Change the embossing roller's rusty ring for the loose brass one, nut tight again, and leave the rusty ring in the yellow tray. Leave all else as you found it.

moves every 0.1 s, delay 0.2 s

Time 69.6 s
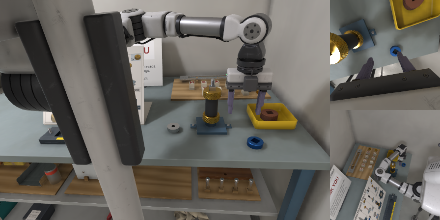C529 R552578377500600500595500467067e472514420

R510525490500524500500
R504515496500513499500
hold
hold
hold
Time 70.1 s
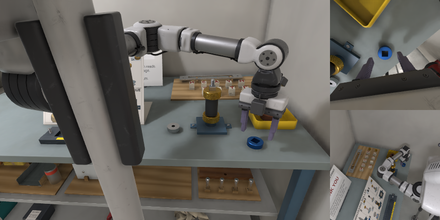C529 R557589372500600500577500436067e479521417

hold
R500511500
R500521500
R500525500
R500519501
R500511500
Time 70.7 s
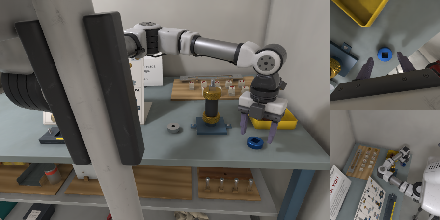C529 R557594372500600500577500436067e480524417

hold
hold
R500499500500500500460
R500499500500500500460
R500500500500500500460
R500500500500500500460
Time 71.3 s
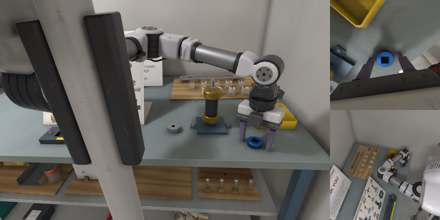C529 R557598372500600500577500436066e480525417

R500500500500500500460
R500500500500500500490
R500500500500500500490
R500500500500500500490
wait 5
R500485500500497500500
R499469501500494500500
R497453503500488500500
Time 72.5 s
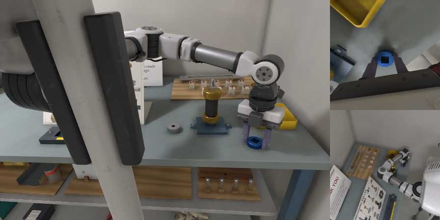C529 R557598372500600500577500436044e480524417

R494445506500483501500
R490442510500480501500
R485445515500480500500
R479450522500479500500e471477508
R473455527500479501500
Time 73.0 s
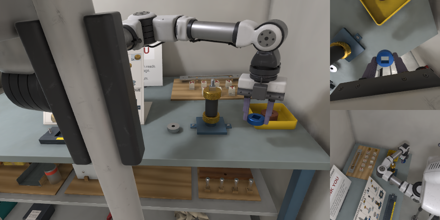C529 R554572375500600500591500459044e473510419

R469462532500480501500
R466468535500480500500
R464475537500480500500
R464483536500481501500
R474497527500485501500
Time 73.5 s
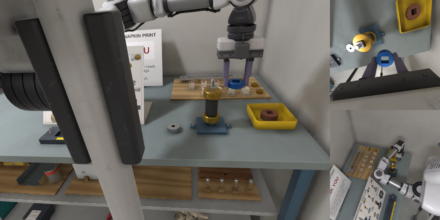C529 R539551390501600500600499494044e452501422

R485508516500490500500
R494509506500495500500
R498504502
hold
hold
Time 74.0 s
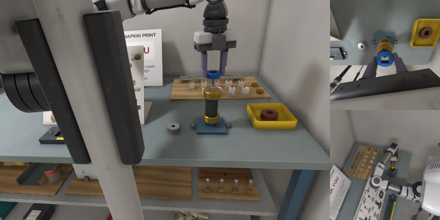C529 R529551400500600500599500514044e442501423

R500506500
R500512500
R500516500
R500516500
R500512500
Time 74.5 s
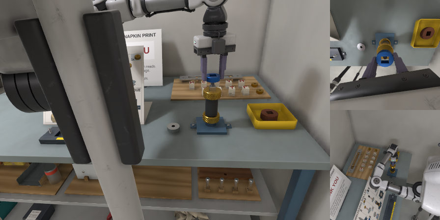C529 R529555400500600500599500514044e442503424

R500508500
R500505500
R500504500
hold
hold
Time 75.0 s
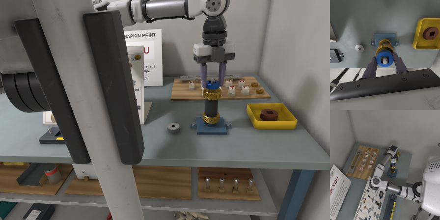C529 R529560400500600500599500514044e442505424

hold
R500502500
R500505500
R500506500
R500505500500500500518
hold
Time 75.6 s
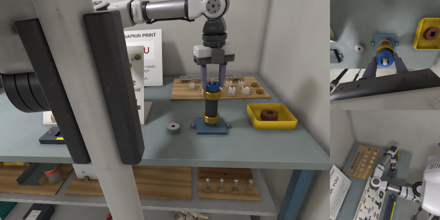C529 R529561400500600500599500514044e442506424

hold
hold
hold
hold
hold
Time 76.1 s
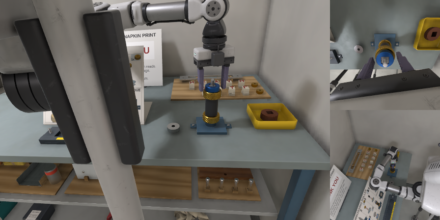C529 R529562400500600500599500514062e442506424

hold
R500485500
R498471500500498500504
R489463499500492500500
R476468499500486500500
R460485498500482500500
R449505497500479501500
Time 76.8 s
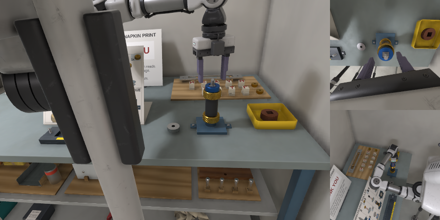C529 R526551399500600500598500521062e437499423

R447523496499478501500
R451534496499478500500
R461544497500479500500
R472551498500479500500
R484556499499479501500
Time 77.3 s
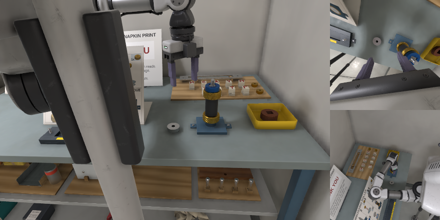C529 R502558397501600500583499555066e412502419

R492557500499479500500
R497548500500482500500
R499536499500487500500
R500519499500493500500
hold
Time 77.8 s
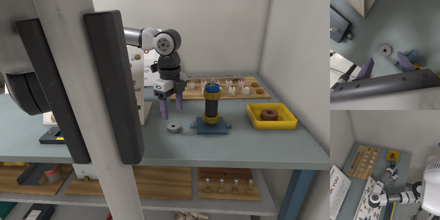C529 R495585397500600500559500580066e410511420

hold
hold
hold
R500511501
R500521501
R501524501
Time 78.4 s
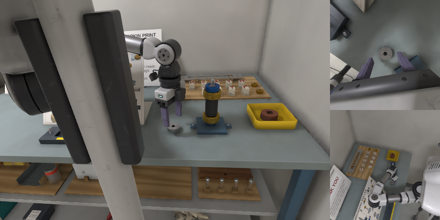C529 R495588397500600500556500583066e410512420

R501519501
R500511500
hold
hold
R500499500500500500460
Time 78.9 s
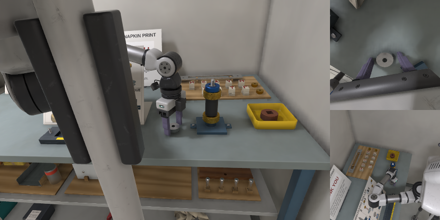C529 R495598397500600500556500583066e411517422

R500500500500500500460
R500500500500500500460
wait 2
R500500500500500500460
R500500500500500500460
R500500500500500500490
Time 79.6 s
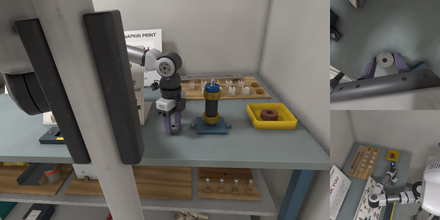C529 R495598397500600500556500583043e411517421

R500500500500500500490
R500500500500500500490
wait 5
R500485500501494500500
R501469500501486500500
R504454500500472500500
R508446501499459500500
R514443501500451500500
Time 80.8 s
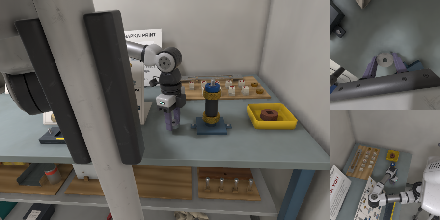C529 R496592397500600500549500587043e411514421

R520445501500450500500
R528449501500450500500e526467497
R534452502500449500500e532482502
R540456503500449500500e540494506
R543462503499450500500e543494504
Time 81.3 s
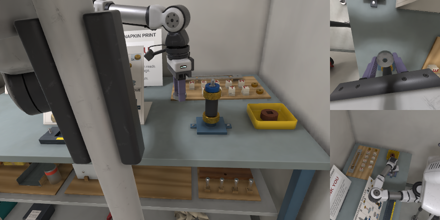C529 R506561398500600500461500592043e420496419

R544471503500454500500e543495503
R540482502501460500500e539499502
R528500501500468500500e527501501
R515514501500475500500e512502501
R505514501500486499500
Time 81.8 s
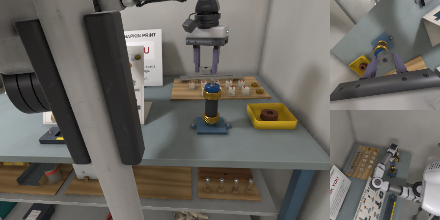C529 R527546399499600500407499536043e440494421

R501506501500495499500
hold
hold
R500501500
R500503500
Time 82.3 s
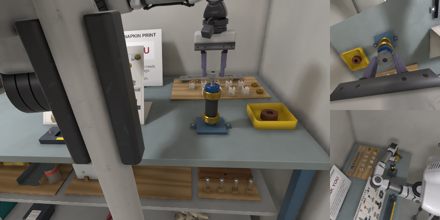C529 R529551400500600500402500519043e441495421

R500505499
R500505499
R500504500
R500503500
R500502500
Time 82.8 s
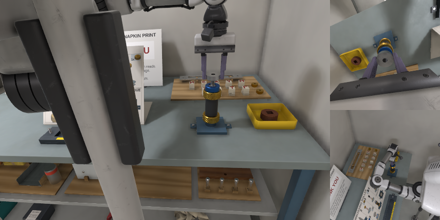C529 R529553400500600500402500519043e441496422

hold
hold
hold
R500503500
R500506500
R500507500
